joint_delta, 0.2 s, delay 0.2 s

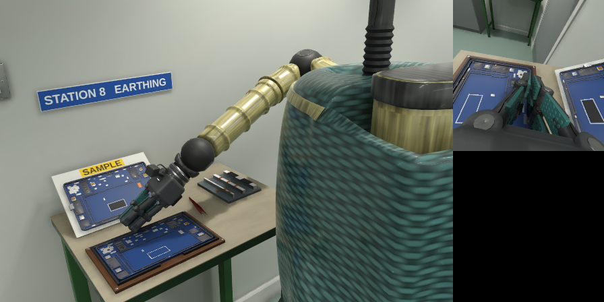R joints 101 -1 74 120 48 24 54, 371 421 860, -12 81 -58, 99 14 0, 6. Torso joints 518. Camera -479 442 1337, 89 -29 -35, -32 -95 -4

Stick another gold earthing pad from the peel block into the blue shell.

R581455436460572341433498
